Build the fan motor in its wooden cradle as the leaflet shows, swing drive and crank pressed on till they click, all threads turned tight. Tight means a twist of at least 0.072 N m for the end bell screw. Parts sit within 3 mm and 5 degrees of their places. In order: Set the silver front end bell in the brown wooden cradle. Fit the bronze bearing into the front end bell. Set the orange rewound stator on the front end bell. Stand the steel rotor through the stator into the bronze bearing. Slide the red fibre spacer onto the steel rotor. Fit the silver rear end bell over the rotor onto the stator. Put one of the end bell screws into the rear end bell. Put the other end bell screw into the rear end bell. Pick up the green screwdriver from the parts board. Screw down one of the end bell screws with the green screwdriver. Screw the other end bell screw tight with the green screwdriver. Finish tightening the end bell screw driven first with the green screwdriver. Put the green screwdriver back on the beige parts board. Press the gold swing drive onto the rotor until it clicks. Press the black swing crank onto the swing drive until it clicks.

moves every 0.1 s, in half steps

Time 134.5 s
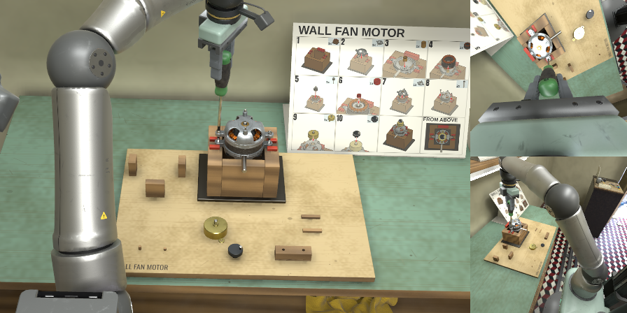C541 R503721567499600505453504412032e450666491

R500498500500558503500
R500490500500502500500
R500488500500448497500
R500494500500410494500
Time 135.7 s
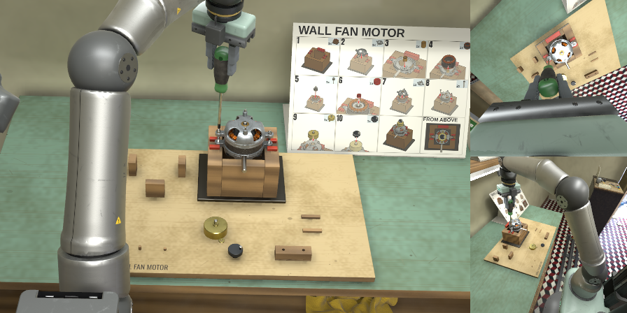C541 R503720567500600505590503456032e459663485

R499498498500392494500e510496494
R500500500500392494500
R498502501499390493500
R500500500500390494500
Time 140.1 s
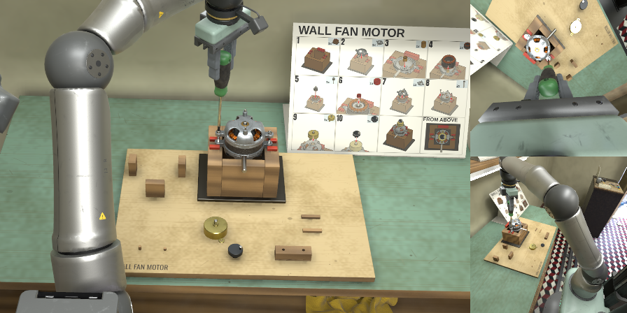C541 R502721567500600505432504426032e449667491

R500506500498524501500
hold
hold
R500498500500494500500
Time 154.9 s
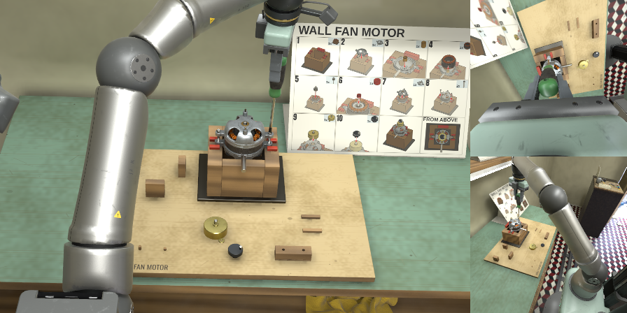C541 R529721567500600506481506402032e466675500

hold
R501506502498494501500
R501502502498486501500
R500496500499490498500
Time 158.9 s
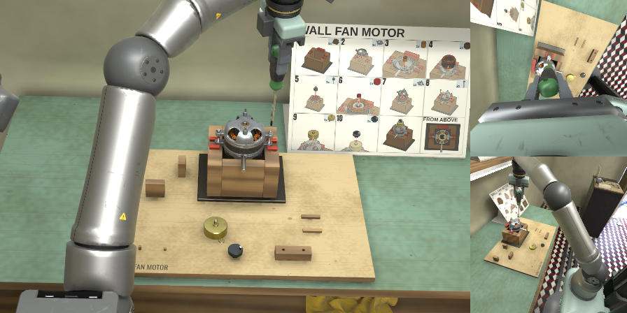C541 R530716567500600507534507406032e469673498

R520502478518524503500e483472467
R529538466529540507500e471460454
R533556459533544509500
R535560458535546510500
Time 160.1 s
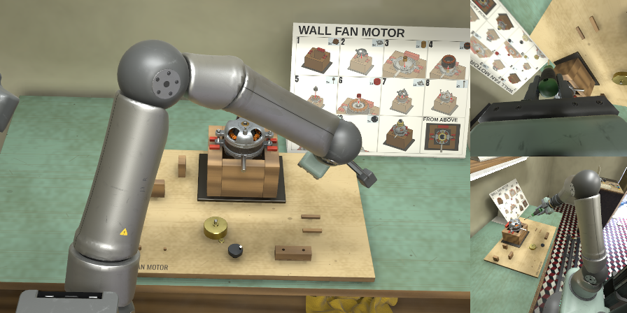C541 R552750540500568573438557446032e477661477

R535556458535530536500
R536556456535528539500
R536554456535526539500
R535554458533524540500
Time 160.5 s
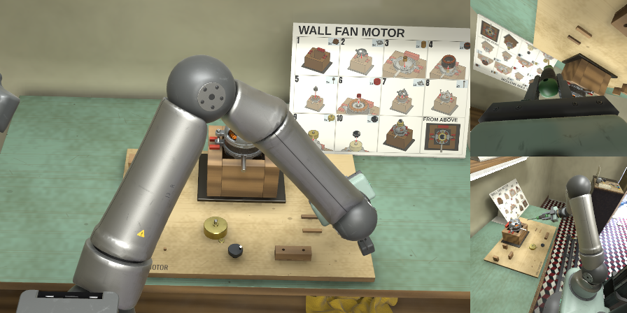C541 R560763531500546589414546477032e494670482

R535556455535520541500
R535556452536516543500
R535554452535514544500
R532554455532510544500
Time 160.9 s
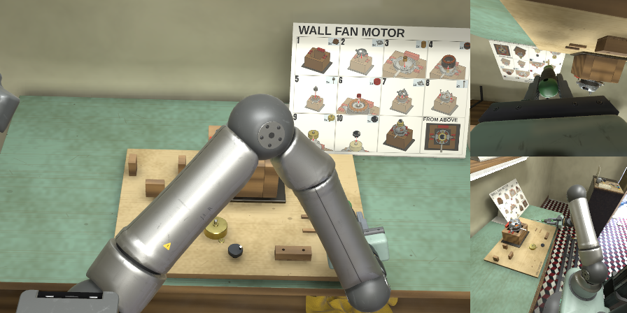C541 R567774521501524597403522495032e517686481

R527558461528506536500
R524558469523504528500
R511548483514502517500e551552468
R503536495e529528476
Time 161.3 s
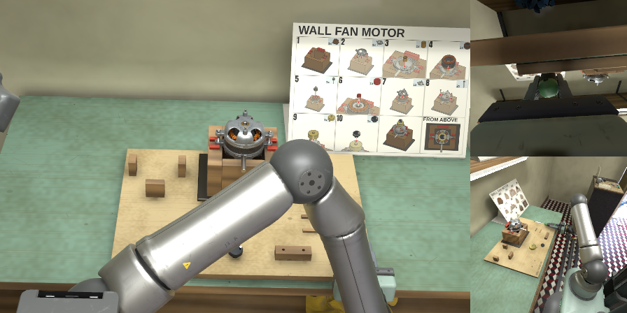C541 R572787515501507600400500501032e533702474

R500524500
R500516503
R500506500
hold
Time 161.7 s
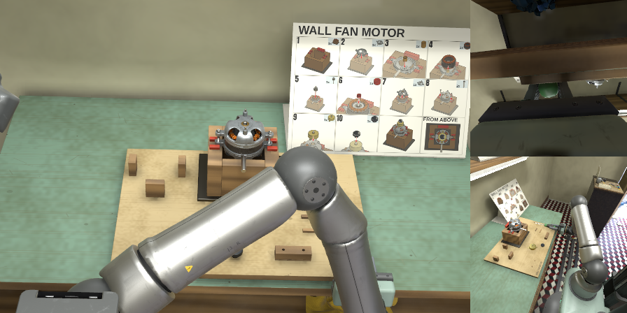C541 R572790515500507600400500500032e535705473

hold
R500500500500500500523
hold
hold
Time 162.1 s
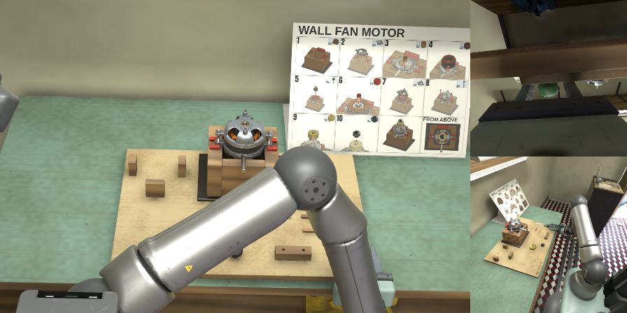C541 R572790515500507600400500500055e535704473

hold
hold
hold
R497476500497500497500
R490454503494500490507
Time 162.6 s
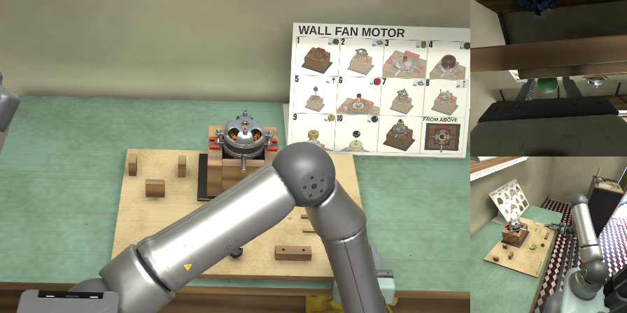C541 R572788515501508600400501500055e534702473

R471452509483496470500
R455466515471492454500
R445478515466486445500
R445488515465482440500
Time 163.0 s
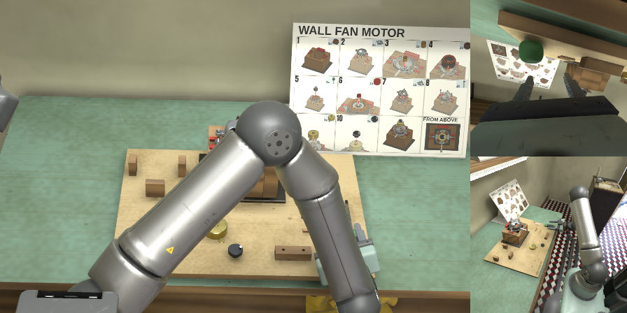C541 R561779518500530596408537489062e520686478

R445492515465478443500e414440531
R442494515465476446500
R442496515465472446500
R443496514466468447500
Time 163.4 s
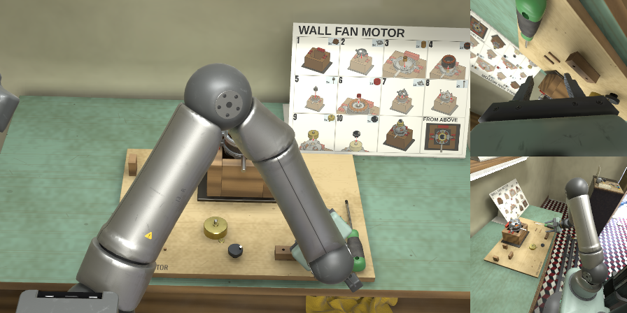C541 R549778521500554584435564459062e500674483

R443500514464464451500
R443502514463462453500
R445502512464458454500
R444502511465454459500
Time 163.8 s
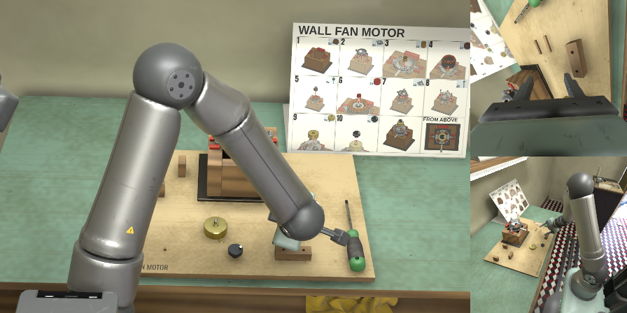C541 R537778523500572569472566431062e482664481

R444502511466452463500
R444502511465452464500
R444502511466448469500
R444502511464446473500
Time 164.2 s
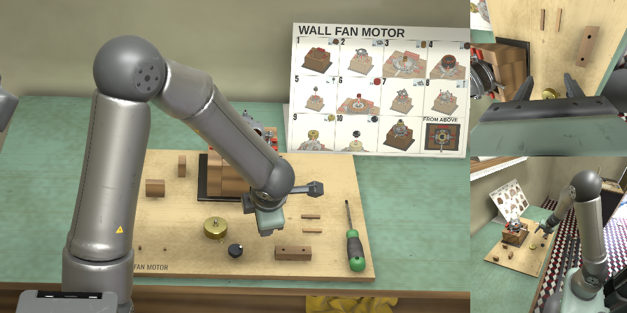C541 R523779526499590545524543413062e469659477

R445502509464444476500e444498508
R444500511465442480500e443504516
R442500509466442484500e444510521
R444500508466442487500
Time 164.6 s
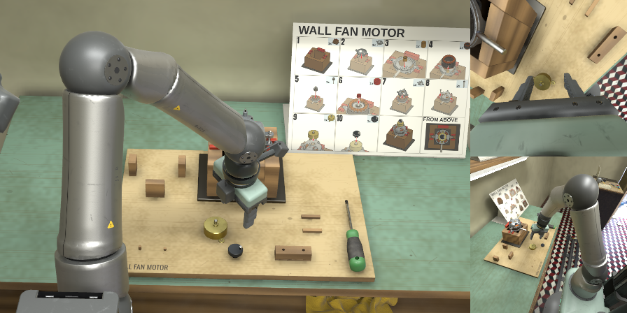C541 R511779528499598519566515426062e457660480

R447504508467442491500
R454508507471448496500
R470512504480466498500
R486514502492486499500
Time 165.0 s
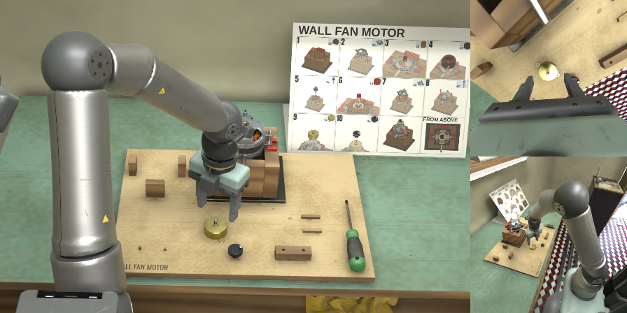C541 R503780530500600501586501449062e449663485

R494510500497496500500
hold
R500500500
hold
R500504500
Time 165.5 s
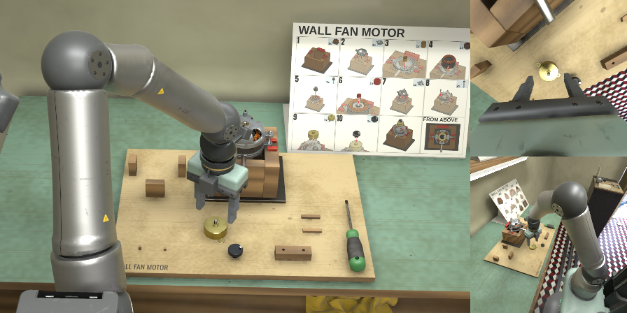C541 R502782530500600500587500450062e449664486

R500524500
R500542497
R500542497
R499530498
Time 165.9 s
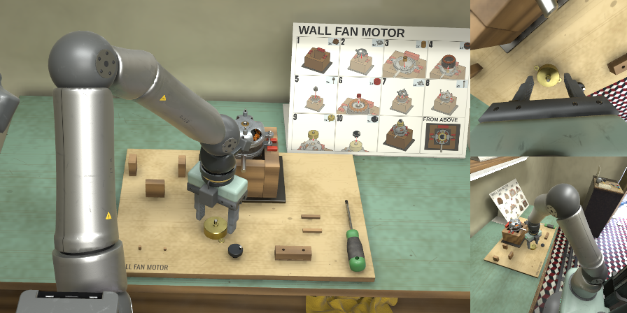C541 R502789529500600500587500450062e451666490

R500518500
R500508500
hold
hold
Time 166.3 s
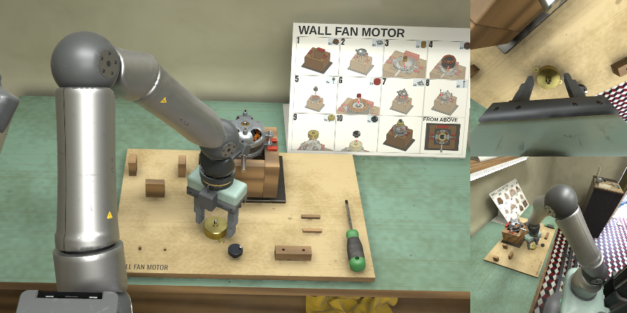C541 R502791529500600500587500450062e451667492

R500500500500500500460
R500500500500500500460
R500500500500500500460
R500500500500500500490
R500500500500500500490
R500500500500500500490
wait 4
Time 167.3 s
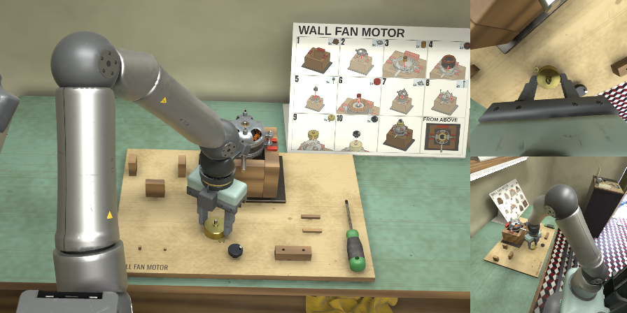C541 R502791529500600500587500450048e451667492

R501476502
R504450507500502500500
R507430523500508500500e484486477
R512418539500512500500e483492486
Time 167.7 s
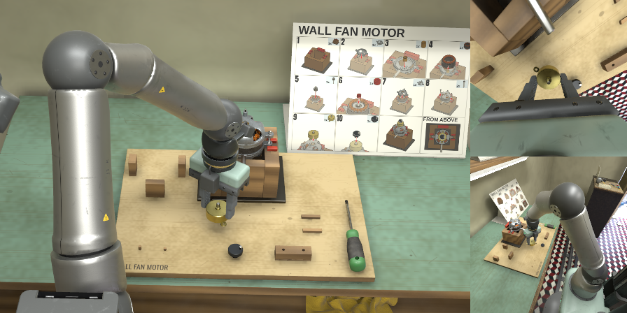C541 R503779533500600500585500447048e449665488

R516414547500512500500
R517412548500514500500
R520414551500516500500
R519416554500516500500
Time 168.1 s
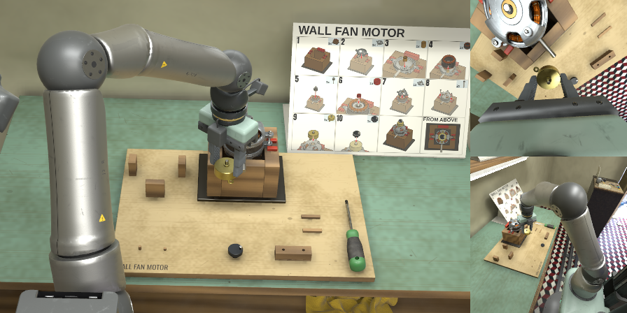C541 R506762542500600500579500439048e448664486

R521418556500516500500
R520424559500516500500
R522436570500520500500e512532545
R525450576500522500500e518544558
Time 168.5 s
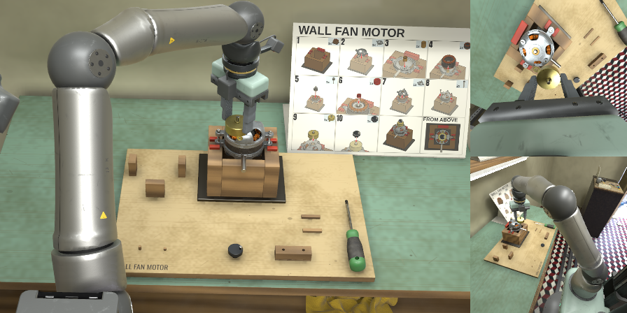C541 R511745556500600499570500428048e450668493

R522468570500520500500
R519484554503516500500
R513502534503510500500
R506516516500504500500
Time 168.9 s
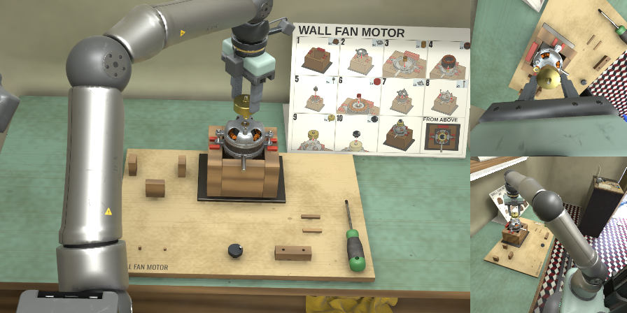C541 R515741568500600500561500420048e454676502

R502518506
R500512503
hold
R500502500
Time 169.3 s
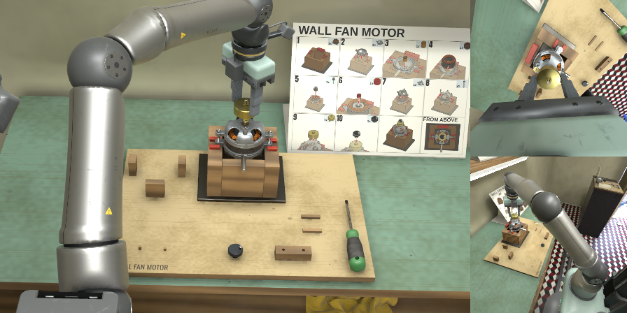C541 R516744569500600500560500420048e454677503

hold
hold
R501502502
R503508503
R504514502
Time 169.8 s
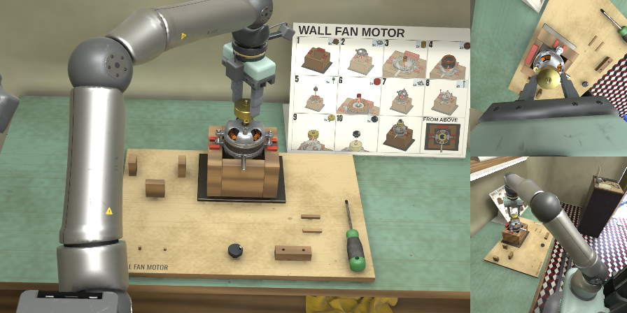C541 R516744569500600500560500420048e455677504

R503518500
R500518500
R498514501
R498510501
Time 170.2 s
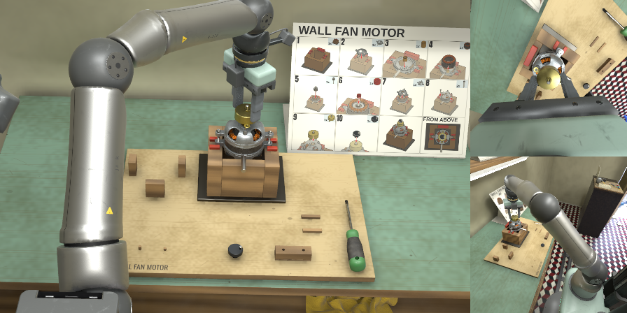C541 R516748569500600500560500420048e455678504

R498512501
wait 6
R497512500
hold
R499512498
hold
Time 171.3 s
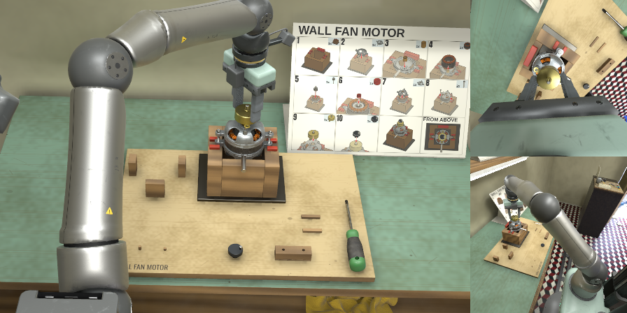C541 R516748569500600500560500420048e455678504

hold
R500508500
R498508501
hold
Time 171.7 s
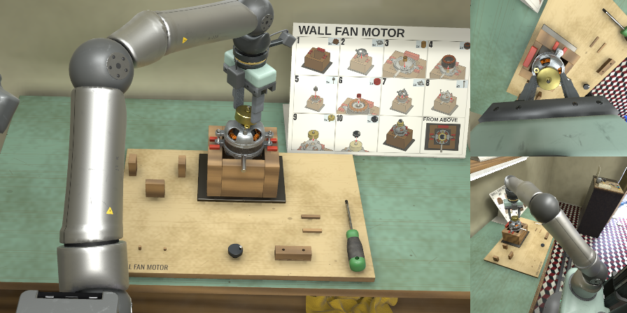C541 R517749569500600500560500420047e455678504

hold
R496506501
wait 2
R497506503
R495506504
hold
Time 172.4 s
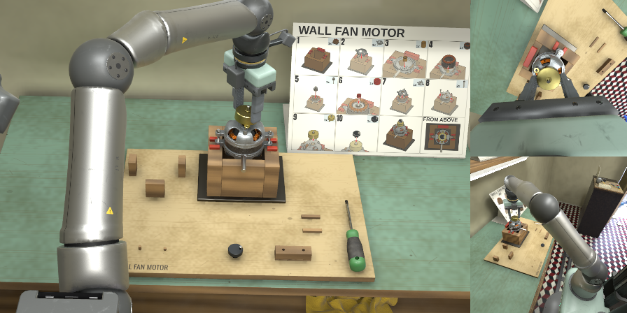C541 R517749569501600499560499420047e455678505

R493506501
R492506499
R493506498
R495506497
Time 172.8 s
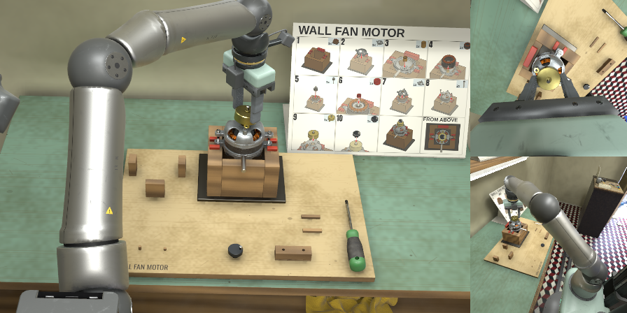C541 R516749569501600500560499420047e454678504

R499506496
R500506497
R502506499
R503506500
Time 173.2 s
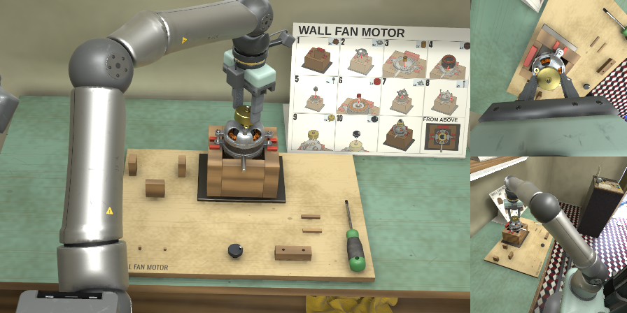C541 R516749569500600500560500420047e455678504

R501506502
hold
R497506500
hold
hold
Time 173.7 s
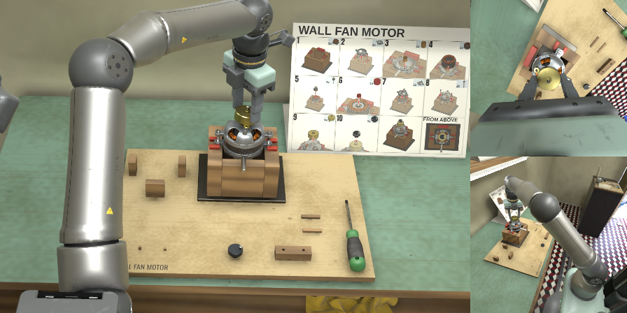C541 R516749569500600500560499420047e455678504

R500502500
R500498500
R498496501500506500500
R497496500500512500500
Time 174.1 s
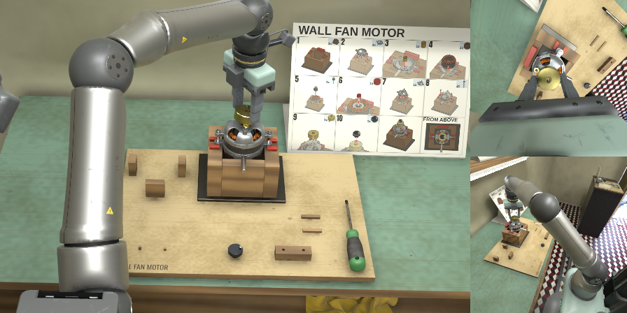C541 R516748569500600500558500418047e455678504

hold
hold
R500494500
R498488501502500499500
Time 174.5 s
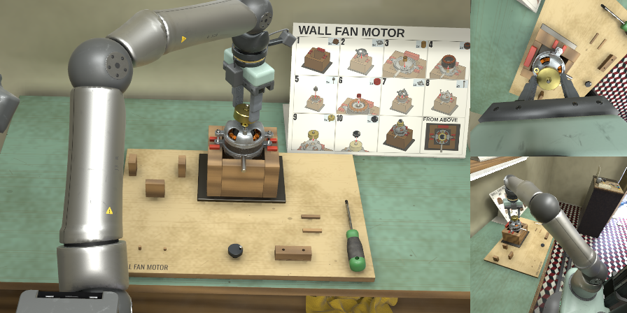C541 R516747569500600500556500417047e454678504

R497486500508500488500e469486485
R496490498516500479500
R496494498513500484500
hold
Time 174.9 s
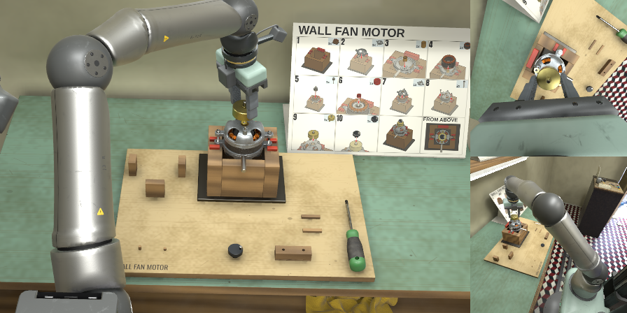C541 R515745569511599508556501417047e448674500

R503500500
hold
hold
R502504499500500497500
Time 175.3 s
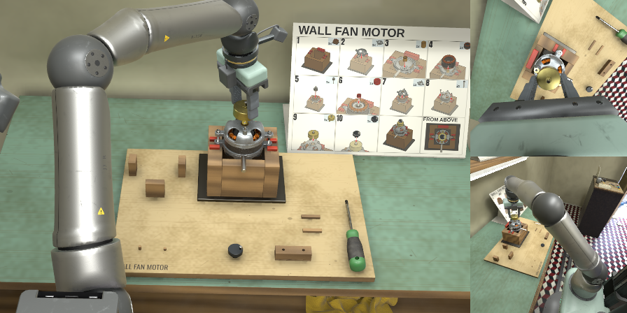C541 R516746569511599508556500417047e448674500

R504506499500502497500
R503504500500502497500
R500502500
hold
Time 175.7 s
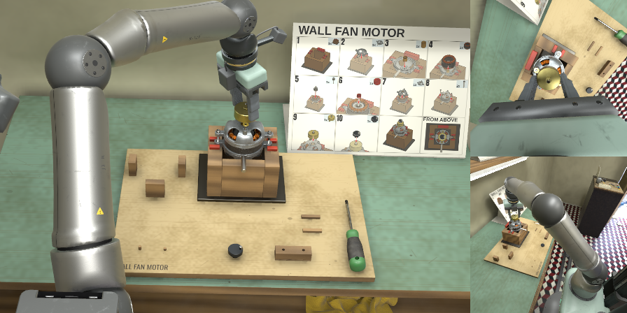C541 R516746569513599508555500417047e447674500

hold
hold
R498504501
R498508501
R500510500
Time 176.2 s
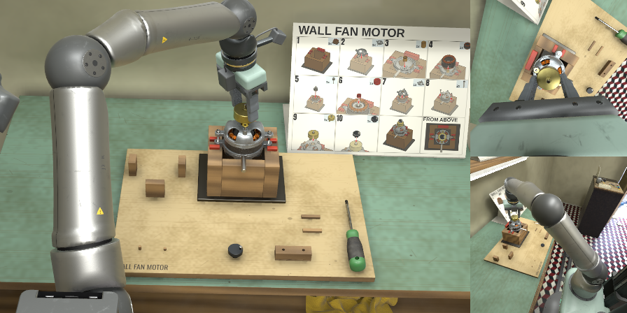C541 R516747569513599508555500417047e447675500

R500510500
R500510500
R500508500
hold
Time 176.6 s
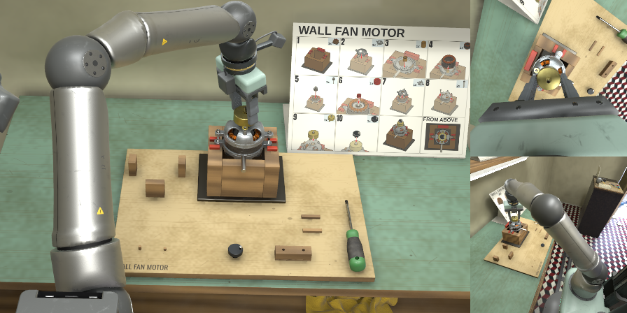C541 R516749569513599508555500417047e447675500

hold
R500508500
R500516500
R500522500
R500528500
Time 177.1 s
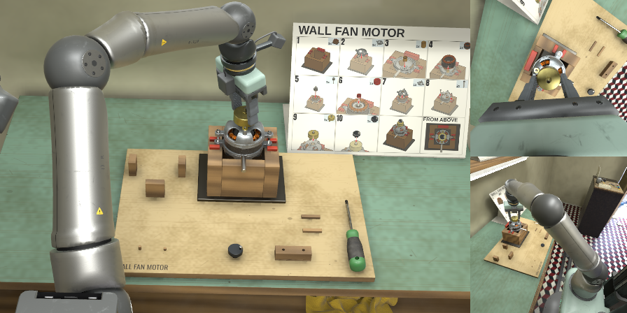C541 R516749569513599509555500417047e446675500

R500532500
R500534500
R500532500
hold
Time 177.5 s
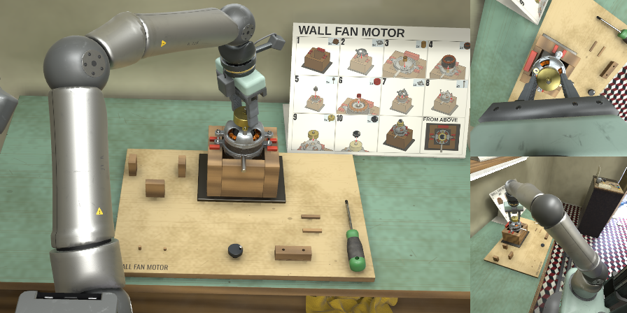C541 R516750569514599509555500417048e446675500

hold
R500520500
R500510500
R500502500
R500496500
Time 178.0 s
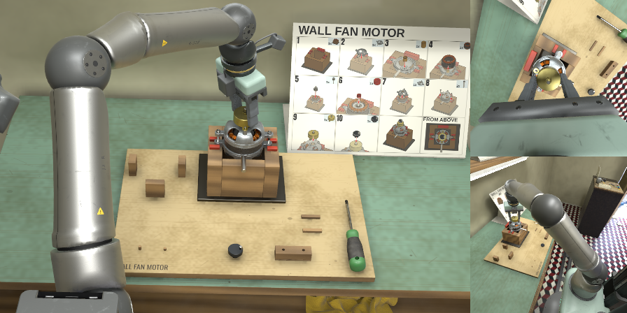C541 R516750569513599508555500416047e447675500

R500494500
hold
hold
R500494500500500500513
hold
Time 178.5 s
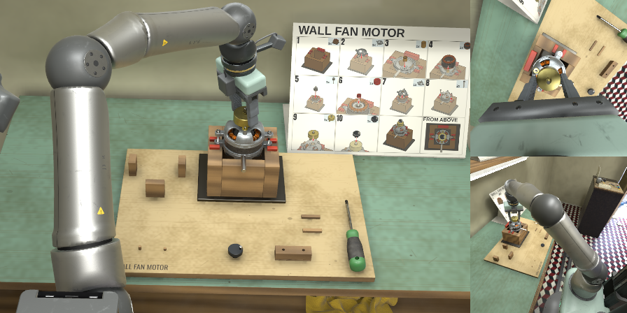C541 R516750569513599508555500416060e447675500

R499496498
hold
hold
hold
R500478500
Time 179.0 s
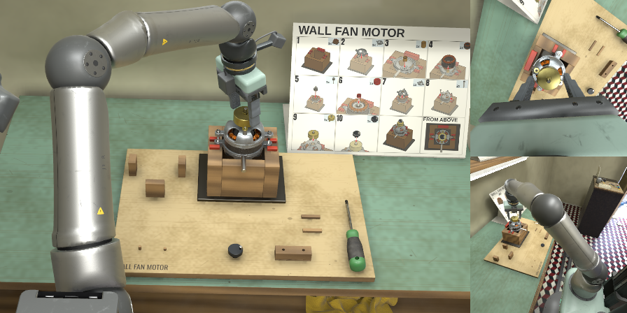C541 R516749569513599508555500416060e447675500

R500458494500498500488
R500464472498486501500
R496486449494474502500
R494506437494470502500e498470460
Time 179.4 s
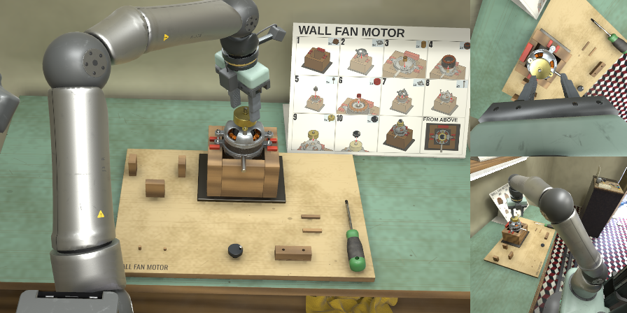C541 R515743561511599507566498425048e447669494

R496522436494468502500
R496540436494468502500
R496550433494468502500
R496554433494468502500
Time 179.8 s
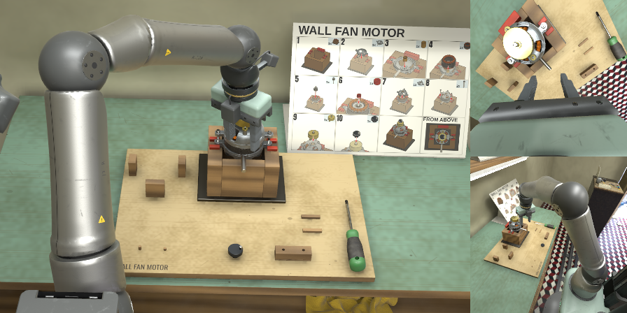C541 R514752547507600505582497443048e448663485

R496556433494468502500
R497556434493468504500
R496556433494468502500
R496554433495468504500
